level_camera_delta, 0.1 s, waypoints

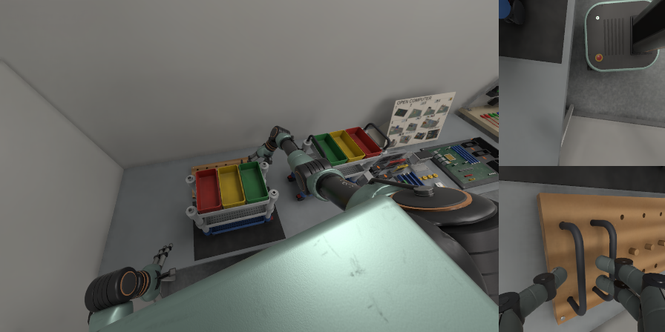R 27 747 525, -49 86 -12, -84 -50 -19, 30, tips 0 -24 145, 12 22 147, -12 22 146. L -270 691 10, 14 99 9, 29 5 -96, 126, tips 0 102 126, 12 -102 129, -12 -101 130. Base. Head -23 55. Camera 828, 0 82 57, 100 0 0

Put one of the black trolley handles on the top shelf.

R496509499501501500501t500500500i500500500m500500500 L500500500501501500500t500500500i500500500m500499500 B500500500 E504500
